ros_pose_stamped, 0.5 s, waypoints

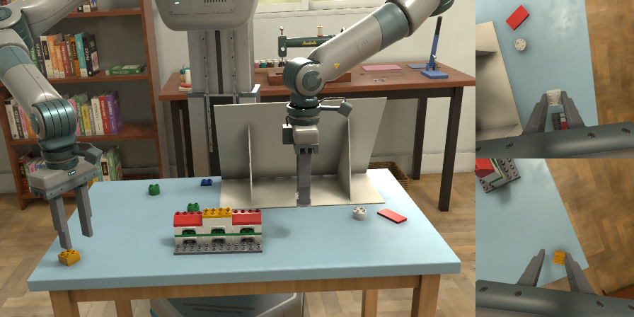R 661 -174 57, -1 0 -100, 92 -38 0, 46. L 518 297 103, 0 0 -100, 99 14 0, 31. Base. Camera 1476 335 557, -92 -17 -36, -17 98 -5
right_pose: {position: {x: 0.6605, y: -0.1735, z: 0.0568}, orientation: {x: -0.832, y: -0.555, z: 0.003, w: 0.001}}
right_gripper: {position: 0.0456}
left_pose: {position: {x: 0.5177, y: 0.2973, z: 0.1028}, orientation: {x: 0.656, y: 0.755, z: -0.001, w: 0.001}}
left_gripper: {position: 0.0305}
base: {forward: 0.0000, left: 0.0000, turn_left: 0.000}

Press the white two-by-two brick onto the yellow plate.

right_pose: {position: {x: 0.6685, y: -0.1972, z: 0.0506}, orientation: {x: -0.845, y: -0.534, z: 0.001, w: -0.001}}
left_pose: {position: {x: 0.5507, y: 0.1682, z: 0.1235}, orientation: {x: 0.664, y: 0.748, z: 0.000, w: 0.001}}
left_gripper: {position: 0.0000}
base: {forward: -0.0004, left: 0.0002, turn_left: 0.000}
